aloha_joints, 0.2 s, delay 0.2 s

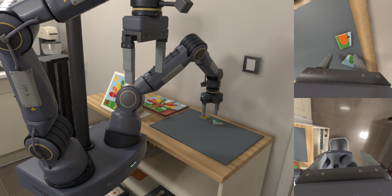R joints -24 11 17 67 -20 115 34, 355 -129 453, 0 0 -100, 0 -100 0, 110. L joints 23 39 -61 83 32 58 55, 280 635 52, -1 0 -100, 64 77 -1, 67. Torso joints 534. Base. Camera 644 -570 587, -51 79 -35, 84 55 2
[0.407, 0.685, -1.063, 1.444, 0.565, 1.017, 0.962, 0.60, -0.425, 0.193, 0.288, 1.163, -0.350, 2.006, 0.600, 1.00, 0.534, 0.000, 0.000, 0.000]

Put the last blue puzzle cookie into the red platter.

[0.356, 0.772, -1.054, 1.388, 0.609, 1.015, 1.150, 0.60, -0.425, 0.192, 0.289, 1.165, -0.350, 2.006, 0.601, 1.00, 0.534, 0.000, 0.000, 0.000]
